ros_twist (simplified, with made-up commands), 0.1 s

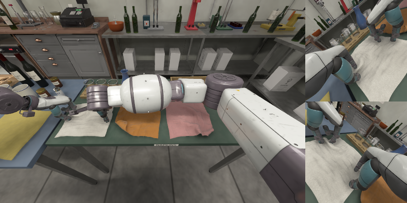R 610 263 841, 0 4 -100, 92 38 2, 25, tips 23 19 153, 24 74 156, 9 54 93. L 603 455 841, 0 -4 -100, -92 38 -1, 6, tips 21 -40 153, 23 -78 156, 8 -54 93. Base. Head 0 46. Camera 233 -1 1333, 70 0 -72, 0 -100 0

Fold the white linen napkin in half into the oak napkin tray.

right_twist: {linear: {x: 0.000, y: 0.000, z: 0.000}, angular: {x: 0.01, y: 0.07, z: 0.21}}
right_gripper: {position: 0.022}
right_thumb: {thumb_x: 0.000, thumb_y: 0.000, thumb_z: 0.000}
right_index: {index_x: 0.010, index_y: -0.022, index_z: 0.002}
right_middle: {middle_x: 0.000, middle_y: 0.000, middle_z: 0.000}
left_twist: {linear: {x: 0.005, y: 0.010, z: -0.009}, angular: {x: -0.01, y: -0.01, z: -0.20}}
left_gripper: {position: 0.000}
left_thumb: {thumb_x: 0.001, thumb_y: -0.011, thumb_z: 0.000}
left_index: {index_x: 0.002, index_y: 0.025, index_z: 0.001}
left_middle: {middle_x: 0.000, middle_y: 0.000, middle_z: 0.000}
cmd_vel: {linear: {x: 0.000, y: 0.000}, angular: {z: 0.00}}
head: {pan: 0.00, tilt: 0.00}
